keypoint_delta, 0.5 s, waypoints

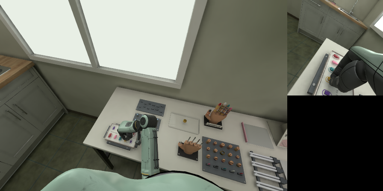R -116 800 344, -9 99 -9, -92 -5 39, 0, tips 19 47 148, 22 62 150, 8 52 87, -13 49 77. Base. Head 41 49. Camera 847, 0 75 66, 100 0 0

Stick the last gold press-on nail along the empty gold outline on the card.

R500507500500499500500499500t501513496i502487495m500500492r500501494 B500500500 E499500
